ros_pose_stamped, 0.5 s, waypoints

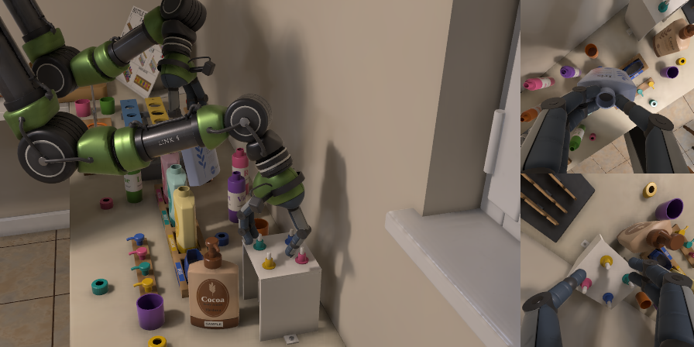R 556 -414 202, -9 8 -99, -73 67 12, 59, tips 0 -39 145, 12 38 146, -12 38 147. L 476 -88 310, 17 -14 -98, -67 -74 -2, 18, tips 0 17 145, 12 -18 146, -12 -16 147. Base. Camera 281 -1305 812, 25 86 -45, 96 -27 0
right_pose: {position: {x: 0.5562, y: -0.4137, z: 0.2019}, orientation: {x: 0.404, y: -0.913, z: -0.054, w: 0.027}}
right_gripper: {position: 0.0595}
right_thumb: {thumb_x: 0.0000, thumb_y: -0.0388, thumb_z: 0.1450}
right_index: {index_x: 0.0115, index_y: 0.0377, index_z: 0.1464}
right_middle: {middle_x: -0.0115, middle_y: 0.0378, middle_z: 0.1465}
left_pose: {position: {x: 0.4761, y: -0.0875, z: 0.3102}, orientation: {x: 0.926, y: -0.360, z: 0.106, w: 0.032}}
left_gripper: {position: 0.0176}
left_thumb: {thumb_x: 0.0000, thumb_y: 0.0175, thumb_z: 0.1452}
left_index: {index_x: 0.0115, index_y: -0.0180, index_z: 0.1464}
left_middle: {middle_x: -0.0115, middle_y: -0.0164, middle_z: 0.1466}
base: {forward: 0.0000, left: 0.0000, turn_left: 0.000}

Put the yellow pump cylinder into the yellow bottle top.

right_pose: {position: {x: 0.5553, y: -0.4144, z: 0.2019}, orientation: {x: 0.404, y: -0.913, z: -0.054, w: 0.027}}
right_thumb: {thumb_x: 0.0000, thumb_y: -0.0382, thumb_z: 0.1451}
right_index: {index_x: 0.0115, index_y: 0.0382, index_z: 0.1464}
right_middle: {middle_x: -0.0115, middle_y: 0.0376, middle_z: 0.1465}
left_pose: {position: {x: 0.4499, y: -0.2118, z: 0.2451}, orientation: {x: 0.993, y: -0.113, z: 0.000, w: -0.014}}
left_gripper: {position: 0.0038}
left_thumb: {thumb_x: 0.0000, thumb_y: 0.0078, thumb_z: 0.1420}
left_index: {index_x: 0.0115, index_y: -0.0092, index_z: 0.1434}
left_middle: {middle_x: -0.0115, middle_y: -0.0088, middle_z: 0.1442}
base: {forward: -0.0004, left: 0.0001, turn_left: 0.000}
